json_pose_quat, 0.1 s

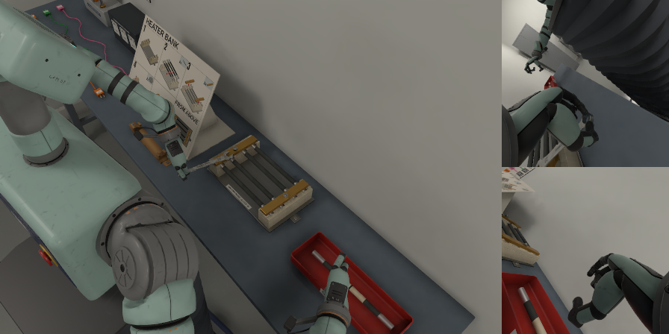R 319 -394 144, 62 25 -74, 69 27 67, 28, tips 13 11 90, 13 67 92, 5 36 63. L 312 132 57, 6 -7 -100, 31 95 -4, 7, tips 14 -25 91, 16 -51 92, 6 -38 53. Base. Camera -108 -540 1011, 46 44 -77, 68 -74 -1
{"right": {"position": [0.319, -0.394, 0.144], "rotation": [0.202, 0.526, 0.771, 0.298], "gripper": 0.028, "thumb": [0.013, 0.011, 0.090], "index": [0.013, 0.067, 0.092], "middle": [0.005, 0.036, 0.063]}, "left": {"position": [0.312, 0.132, 0.057], "rotation": [0.037, 0.155, 0.987, -0.027], "gripper": 0.007, "thumb": [0.014, -0.025, 0.091], "index": [0.016, -0.051, 0.092], "middle": [0.006, -0.038, 0.053]}, "base": [0.000, 0.000, 0.000]}

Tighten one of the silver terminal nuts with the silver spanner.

{"right": {"thumb": [0.013, 0.011, 0.091]}, "left": {"position": [0.320, 0.132, 0.056], "rotation": [0.048, 0.154, 0.986, -0.027], "gripper": 0.000, "thumb": [0.016, -0.042, 0.081], "index": [0.019, -0.032, 0.080]}}
